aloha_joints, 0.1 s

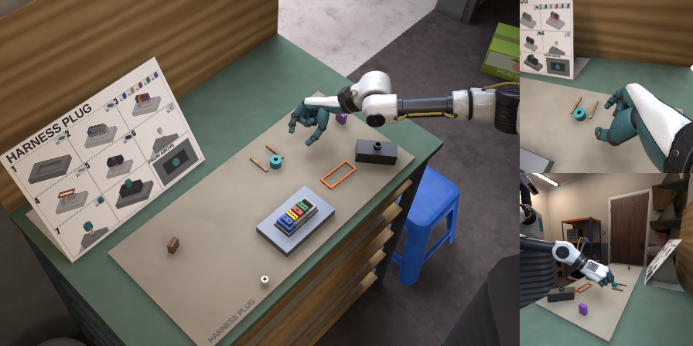R joints -7 63 84 63 -28 54, 478 -579 75, 44 43 -79, 70 -71 0, 26, tips 15 18 124, 15 76 126, 6 44 74, -10 40 66, -21 39 59. Torso joints 398. Base. Camera 591 414 1247, -1 -60 -80, -100 0 1
[-0.124, 1.105, 1.461, 1.102, -0.495, 0.937, 0.27, 0.015, 0.018, 0.124, 0.015, 0.076, 0.126, 0.006, 0.044, 0.074, -0.010, 0.040, 0.066, -0.021, 0.039, 0.059, 0.398, 0.000, 0.000, 0.000]

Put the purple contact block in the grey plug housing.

[-0.133, 1.113, 1.458, 1.119, -0.484, 0.932, 0.27, 0.015, 0.018, 0.124, 0.015, 0.075, 0.126, 0.006, 0.044, 0.073, -0.010, 0.041, 0.066, -0.021, 0.039, 0.059, 0.398, -0.016, -0.018, -0.024]
